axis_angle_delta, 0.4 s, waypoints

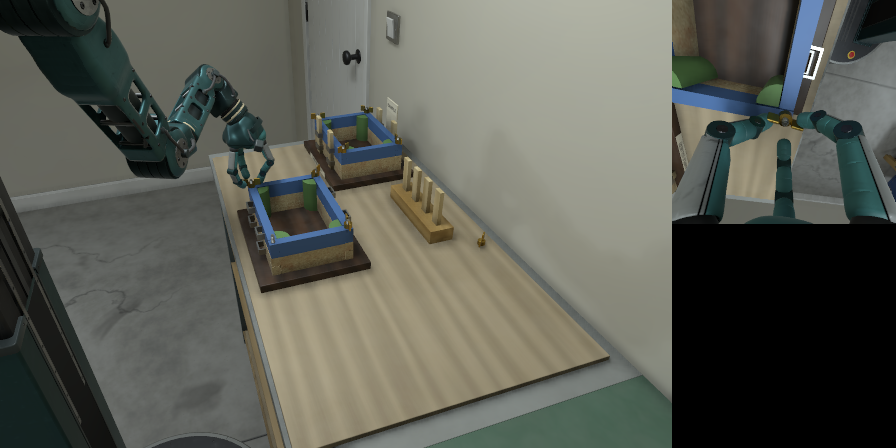R 338 373 130, 0 0 -100, -95 32 0, 32, tips 0 -24 153, 23 13 153, -20 11 152. Base. Camera 202 -697 709, 26 79 -56, 95 -32 -2

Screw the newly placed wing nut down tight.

position: 0.1 -0.1 0.1; rotation: 0.00 0.00 -1.00 13.5; gripper: 1.7; thumb: 0.0 0.1 -0.1; index: -0.7 -0.4 -0.2; middle: 0.0 0.1 0.0
base: 0.0 0.0 0.0
